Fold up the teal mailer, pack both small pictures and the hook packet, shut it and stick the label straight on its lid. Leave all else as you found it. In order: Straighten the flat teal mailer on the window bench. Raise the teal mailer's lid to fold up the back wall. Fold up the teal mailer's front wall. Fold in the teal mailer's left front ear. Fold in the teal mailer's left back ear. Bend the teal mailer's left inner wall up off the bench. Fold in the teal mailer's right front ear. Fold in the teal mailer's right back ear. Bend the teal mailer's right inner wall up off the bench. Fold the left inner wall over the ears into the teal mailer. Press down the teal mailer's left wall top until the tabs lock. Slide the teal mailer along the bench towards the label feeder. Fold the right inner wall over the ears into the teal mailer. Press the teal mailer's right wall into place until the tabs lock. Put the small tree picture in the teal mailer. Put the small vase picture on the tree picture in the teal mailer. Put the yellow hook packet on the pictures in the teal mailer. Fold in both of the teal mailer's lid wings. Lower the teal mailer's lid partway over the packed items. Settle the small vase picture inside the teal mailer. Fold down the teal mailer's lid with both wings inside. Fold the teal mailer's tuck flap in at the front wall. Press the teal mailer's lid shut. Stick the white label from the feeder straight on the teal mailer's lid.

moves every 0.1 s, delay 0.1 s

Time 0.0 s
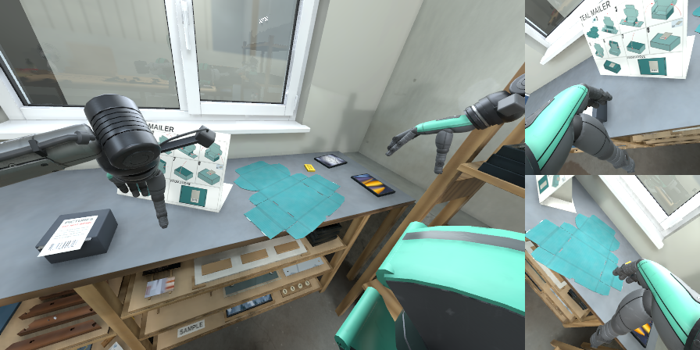C532 R611545360500600501437499578096t515488623i521606624m504606625r487607622l472604602e619532269 L451569321500600500562500422096t515512623i521394624m504394625r487393622l472396602e407534240 E461525

hold
L500500499
L498501497500500498500
L495504494500499496500e494513494
L491507490499499493500e490523489
L487510485499498491500e488530485
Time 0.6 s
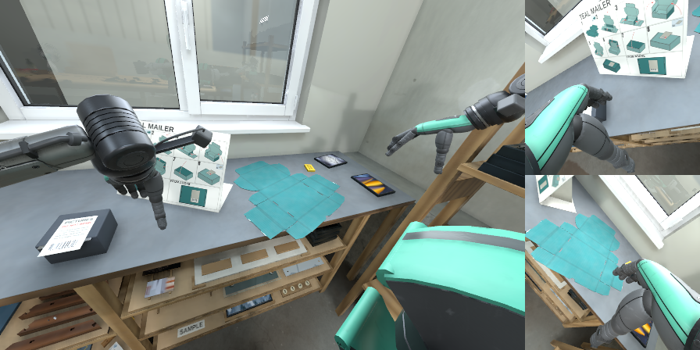C532 R611545360500600501437499578096t515488623i521606624m504606625r487607622l472604602e618532269 L450570320502600500563498422096t515512623i521394624m504394625r487393622l472396602e406536239 E461525

L482512480499497490500e486535479
L476515475499495490500e485540472
L470517471499494490500e487543466
R500499499 L466519466498492490500e489543460
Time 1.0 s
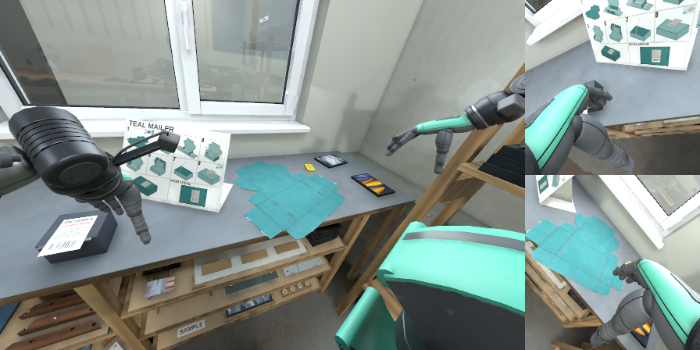C532 R611545360500600501437499578096t515488623i521606624m504606625r487607622l472604602e619532269 L444574312516599499565489425096t515512623i521394624m504394625r487393622l472396602e400550231 E461525

L463520462498491492500e492541456
L462522459498490494500e495537453
L462522457497490497500e497531452
L465520456496490499500e500524453
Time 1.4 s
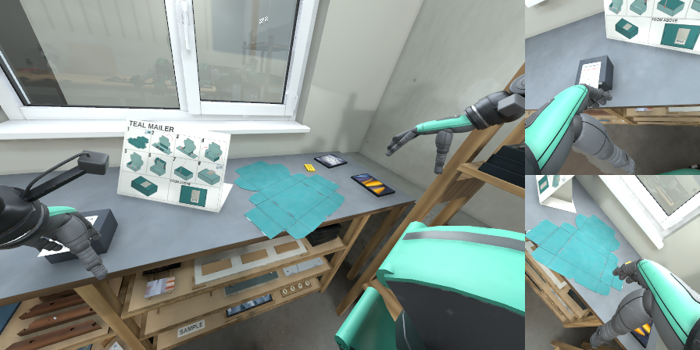C532 R611545360500600501437499578096t515488623i521606624m504606625r487607622l472604602e619532269 L430583297528596500572479434096t515512623i521394624m504394625r487393622l472396602e397567213 E461525

L469517458496491501500e501518457
L475514462496493502500e502513462
L480512468496494502500e502509469
L486507476497496502500e502505478
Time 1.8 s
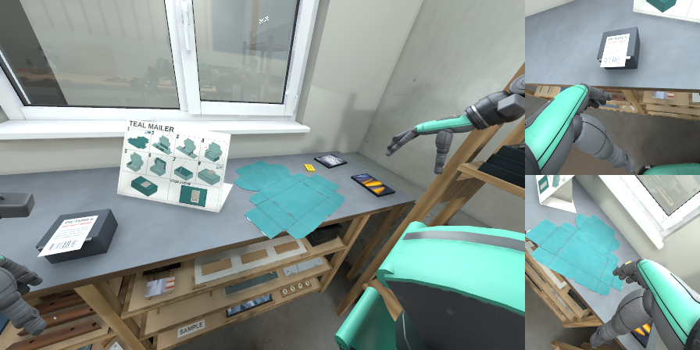C532 R611545360500600501437499578096t515488623i521606624m504606625r487607622l472604602e619532269 L417590280528596499580476444096t515512623i521394624m504394625r487393622l472396602e397575194 E461525

L492505484497497502500e501502486
L496502493e501501494
hold
hold
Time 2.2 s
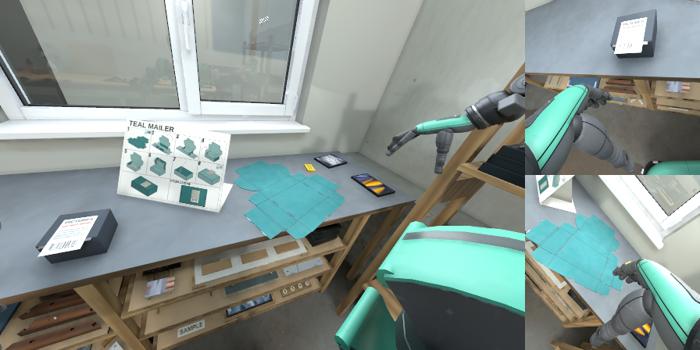C532 R611545360500600501437499578096t515488623i521606624m504606625r487607622l472604602e619532269 L413592273526597497583476449096t515512623i521394624m504394625r487393622l472396602e398576188 E461525

L501500500
hold
R498500501
R494501505499500498500
R486504512498499496500
